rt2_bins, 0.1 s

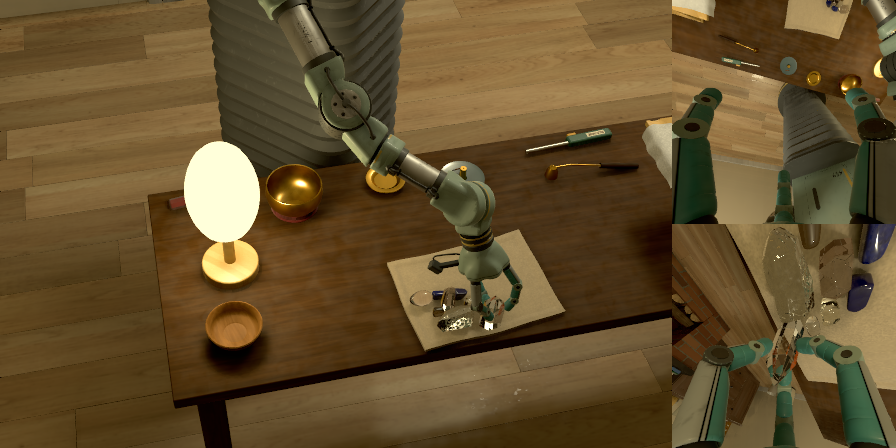R 689 -381 759, 41 -11 -91, 3 99 -10, 31, tips 0 -23 146, 21 12 146, -20 12 146. L 452 -28 1319, 0 0 -100, 0 -100 0, 142, tips 0 82 147, 71 -41 147, -71 -41 147. Camera 993 -1454 2244, -34 55 -76, 84 54 1

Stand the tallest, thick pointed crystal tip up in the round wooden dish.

0 127 127 141 127 130 132 228 128 128 128 128 128 128 127 128 128 128 128 128 128 128 128 0 128 128 128 128 128 128 128 128 128
